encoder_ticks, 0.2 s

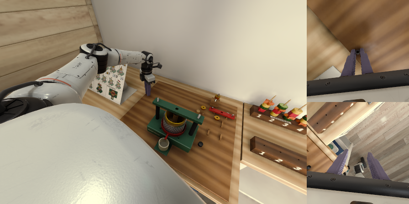R joints 122 46 -124 94 -69 79 69, 490 -279 205, 0 0 -100, -50 -87 0, 60. L joints 84 54 -107 50 -78 71 -21, 526 530 26, 0 0 -100, -26 -96 0, 14. Torso joints 378. Base. Head 46 45. Camera 127 59 550, 49 51 -71, 72 -69 0
3433,2571,637,3119,1260,2950,2838,60,3008,2668,827,2620,1159,2859,1810,14,378,0,0,2048,2572,2559

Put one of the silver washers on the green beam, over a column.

3434,2572,637,3119,1261,2950,2837,60,3058,2683,797,2687,1154,2871,1849,12,378,0,0,2048,2572,2558
